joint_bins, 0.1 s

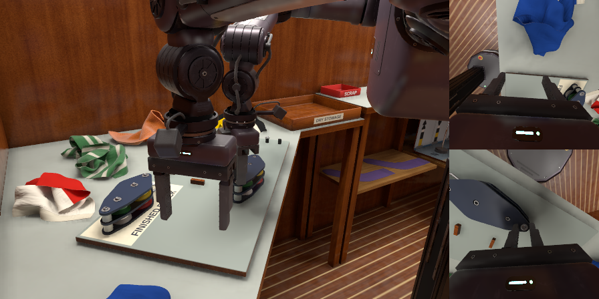R joints 95 -1 -107 93 -72 4 150, 388 74 80, 0 0 -100, -55 83 0, 22. L joints 123 76 -126 120 -82 4 42, 385 347 147, 0 0 -100, 100 1 0, 79. Torso joints 730. Base. Camera 223 736 416, 27 -89 -37, -96 -29 0

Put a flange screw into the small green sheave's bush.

132 130 127 131 130 131 126 52 127 128 128 128 129 127 128 184 130 128 128 128
